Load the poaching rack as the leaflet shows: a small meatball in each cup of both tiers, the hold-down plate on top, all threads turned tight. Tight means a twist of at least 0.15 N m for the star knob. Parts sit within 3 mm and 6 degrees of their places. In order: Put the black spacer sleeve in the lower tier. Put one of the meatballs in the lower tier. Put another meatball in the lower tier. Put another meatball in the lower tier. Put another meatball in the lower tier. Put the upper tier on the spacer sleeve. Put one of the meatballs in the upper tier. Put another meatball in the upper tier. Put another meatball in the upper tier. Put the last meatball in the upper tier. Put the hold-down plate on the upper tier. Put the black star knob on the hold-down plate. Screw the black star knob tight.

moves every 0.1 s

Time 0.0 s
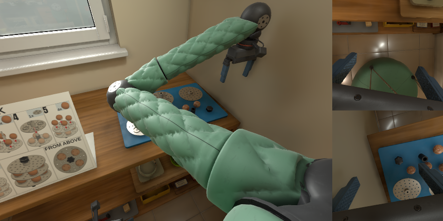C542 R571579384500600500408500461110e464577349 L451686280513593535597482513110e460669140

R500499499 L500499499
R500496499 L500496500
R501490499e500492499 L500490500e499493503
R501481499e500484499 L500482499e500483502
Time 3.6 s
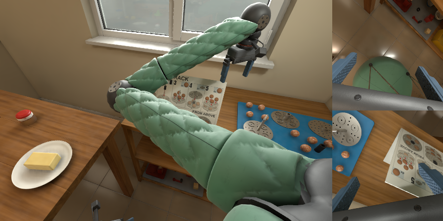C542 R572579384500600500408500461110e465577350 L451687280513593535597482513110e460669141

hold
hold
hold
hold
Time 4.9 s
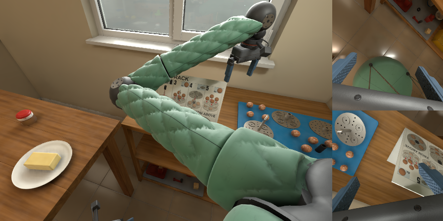C542 R577578384502600501408502462110e466575351 L451686279513593535597482513110e460669140

R528496499500502498500e513489514
R533495498501502497500e517486516
R538495498501502497500e519483518
R543496496501503497500e522481520
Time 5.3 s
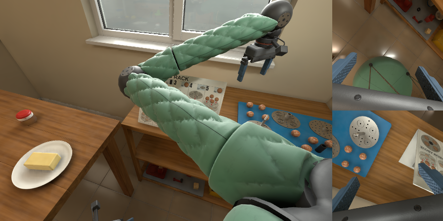C542 R589578384505600501407505464110e473568358 L451687279513593535597482513110e460669140

R546495494501503497500e525478521
R549496492500503496500e528476521
R552498489500503496500e530474521
R553499487500503497500e534471521
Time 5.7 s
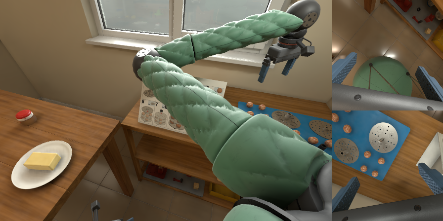C542 R612577380510600501405510469110e485557368 L451687279513593535597482513110e460669139

R555500485500503497500e536468520
R557503482500502497500e540465519
R555505479499502498500e541465517
R554508477499502498500e544466515
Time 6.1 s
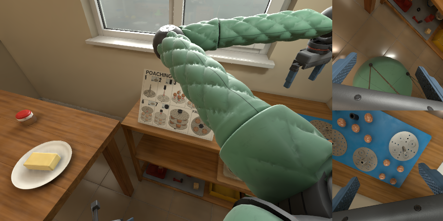C542 R636579373512599500405511472110e503541376 L451686279512593535597482513110e459669139

R551512476e545467512
R550515474499501499500e548464510
R547519473e549464507
R543521474499500500500e548468505
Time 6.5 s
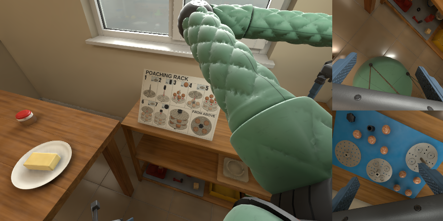C542 R657588363512599499404511473110e524525381 L450686279512593535597482513110e459669139

R539524474499499501500e550469502
R535526476499499501500e550470499
R531529477499499502500e550472497
R526530479499498502500e549474495
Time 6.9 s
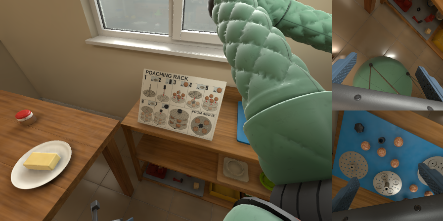C542 R671600353509600497405508471110e545512380 L450686279512593535597482513110e459669140

R522531480500498502500e548476493
R518531483500498502500e545480492
R515531485500497502500e544483491
R511529488500497502500e541485490
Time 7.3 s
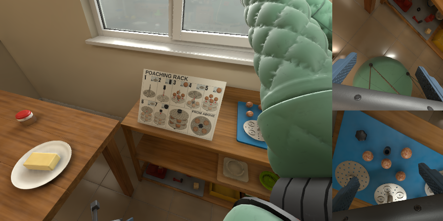C542 R678614347505600497406504467110e565502377 L450686280512593535597482513110e458669140

R508528490501497502500e539486489
R505526492501497502500e535490490
R503524494501497502500e533493490
R502521496501498502500e528495491
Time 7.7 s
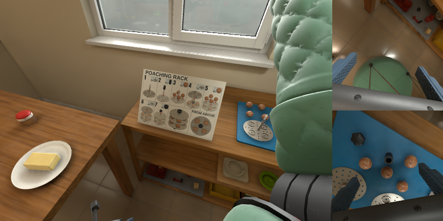C542 R680626344502600498407501463110e580496372 L450686280512593535597482513110e458669140

R501518496501498502500e524497493
R500514497501498501500e520498494
R499511498e515499495
R499508498501499501500e512502497
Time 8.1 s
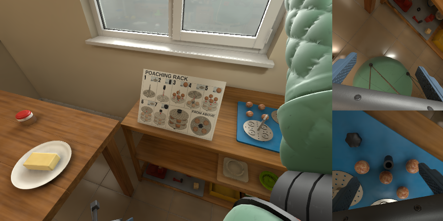C542 R680632344500600499408500461110e588494369 L450686280512593535597482513110e458669140

R500504498e509502498
hold
R499499499
hold
